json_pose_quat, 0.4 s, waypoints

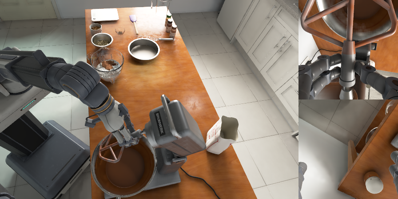R 681 -134 183, 0 0 -100, 19 98 0, 126, tips 0 -75 146, 12 74 147, -12 74 147. L 730 195 373, 49 12 -86, -59 77 -23, 16, tips 0 16 145, 12 -16 146, -12 -17 146. Camera 857 20 906, -24 50 -83, 84 54 8
{"right": {"position": [0.681, -0.134, 0.183], "rotation": [0.002, -0.097, -0.995, 0.000], "gripper": 0.126, "thumb": [0.000, -0.075, 0.146], "index": [0.012, 0.074, 0.147], "middle": [-0.012, 0.074, 0.147]}, "left": {"position": [0.730, 0.195, 0.373], "rotation": [0.261, -0.334, 0.905, -0.029], "gripper": 0.016, "thumb": [0.000, 0.016, 0.145], "index": [0.012, -0.016, 0.146], "middle": [-0.012, -0.017, 0.146]}}

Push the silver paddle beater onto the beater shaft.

{"right": {"position": [0.681, -0.135, 0.183]}, "left": {"position": [0.734, 0.199, 0.378], "rotation": [0.261, -0.335, 0.905, -0.029], "gripper": 0.001, "thumb": [0.000, -0.010, 0.131], "index": [0.012, 0.006, 0.135], "middle": [-0.012, 0.006, 0.136]}}
